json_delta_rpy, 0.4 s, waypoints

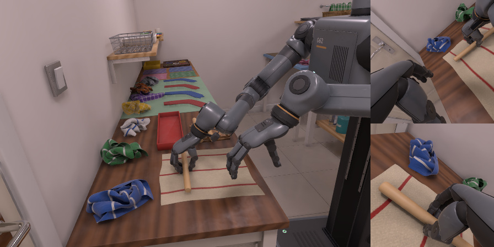R 635 51 821, 0 0 -100, 100 3 0, 17, tips 17 30 123, 25 63 124, 6 63 124, -14 63 121. L 456 269 962, -1 1 -100, -100 1 1, 96, tips 17 13 122, 29 -106 123, 6 -107 125, -18 -107 121. Base. Camera 632 783 1325, -1 -91 -41, -100 5 -8

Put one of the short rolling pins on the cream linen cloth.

{"right": {"position": {"x": -0.9, "y": 0.2, "z": -5.6}, "rotation": {"roll": 0.0, "pitch": 0.0, "yaw": -0.4}, "grip": 0.03, "thumb": {"thumb_x": 1.0, "thumb_y": 14.7, "thumb_z": -4.4}, "index": {"index_x": -1.0, "index_y": -7.7, "index_z": -2.5}, "middle": {"middle_x": 0.0, "middle_y": -3.9, "middle_z": -1.2}, "ring": {"ring_x": -0.1, "ring_y": -2.0, "ring_z": -0.6}}, "left": {"position": {"x": -0.2, "y": -1.0, "z": 0.4}, "rotation": {"roll": -0.4, "pitch": -0.5, "yaw": 0.6}}}
